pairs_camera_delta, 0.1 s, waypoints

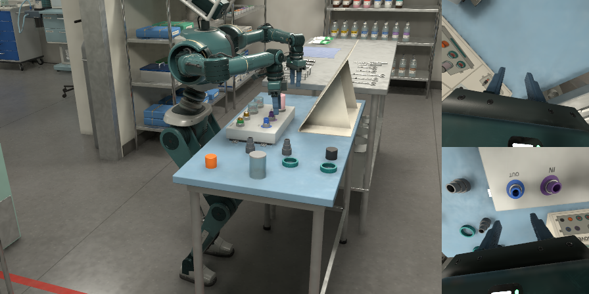R 225 -153 1887, 10 92 37, 24 -39 89, 61. L 367 -316 2326, 3 93 38, -39 -34 86, 43. Base. Camera 728, -3 -92 -38

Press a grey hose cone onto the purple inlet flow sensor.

R: position x=+12 y=+34 z=-51 rotation rx=+0.7 ry=+9.4 rz=+6.1 | L: position x=-1 y=+1 z=+0 rotation rx=-0.1 ry=+0.3 rz=+0.3 | base forward=-1 left=-1 turn_left=+0.0
